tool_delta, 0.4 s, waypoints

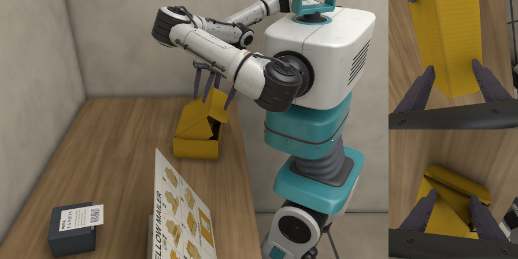R 21 673 1298, -19 97 -11, 97 20 10, 62. L 57 612 1135, -31 95 7, 94 32 -12, 70. Base. Camera 804, -2 54 84, 100 3 0

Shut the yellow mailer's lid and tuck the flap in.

R515506513499507526494 L499504510494500501500 B500500500
